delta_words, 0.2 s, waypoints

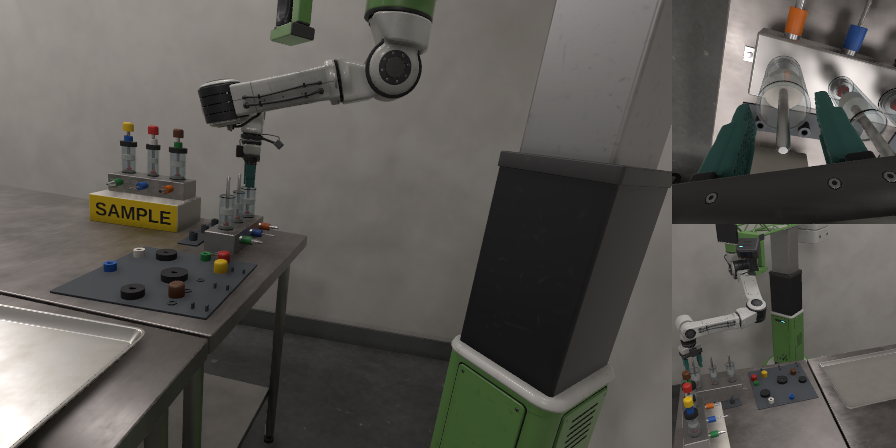R -263 195 1197, 0 100 0, 31 0 -95, 54. Base. Camera 373, 3 24 97, 99 -12 0

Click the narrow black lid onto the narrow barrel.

R up 13 tipaway 0 B500500500
